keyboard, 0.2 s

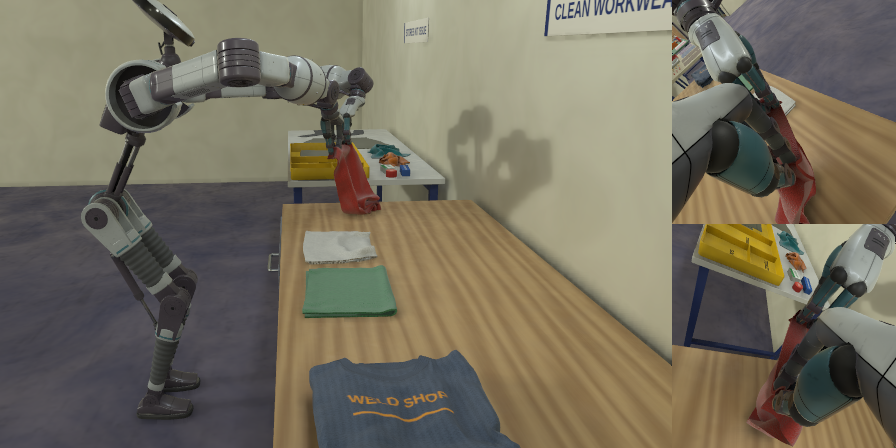R -17 354 2143, 1 100 3, 37 -3 93, 1, tips 20 47 153, 27 68 155, 6 68 154. L 39 341 2289, -1 100 -3, 32 4 95, 0, tips 20 -49 154, 30 -69 155, 6 -67 156. Base. Camera 1417, 0 29 96, 100 0 0

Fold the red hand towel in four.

R> d3 r27 s7 q2 x1 L> a4 r27 s5 q3
